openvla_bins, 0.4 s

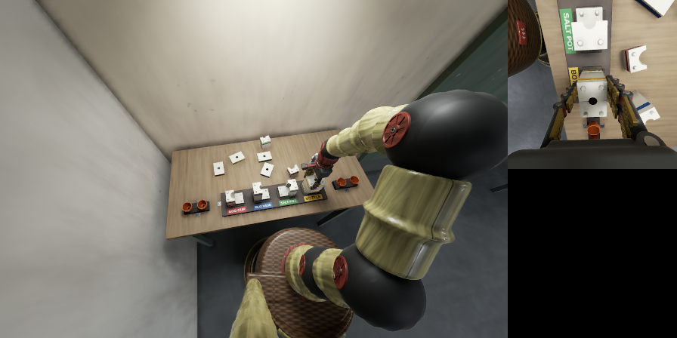R 292 61 863, 0 49 87, -17 -86 48, 57. Camera 1723, 0 -49 -87

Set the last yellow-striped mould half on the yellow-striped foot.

128 128 128 128 128 127 136
